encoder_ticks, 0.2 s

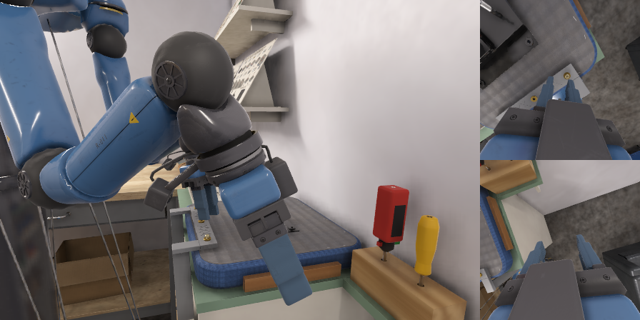R joints 34 21 102 16 -102 -34, 549 -459 200, 42 4 -91, 10 -99 0, 64. L joints -43 14 100 -2 -103 10, 434 -105 128, 18 -11 -98, -54 -84 0, 27. Torso joints 804. Base. Camera 491 -733 368, 3 98 -17, 100 -3 1
2435,2286,3204,2232,884,1665,64,1556,2212,3191,2021,880,2160,27,804,0,0,2048

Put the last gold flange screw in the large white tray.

2434,2285,3207,2231,882,1666,64,1538,2240,3128,2020,894,2193,27,804,0,0,2048
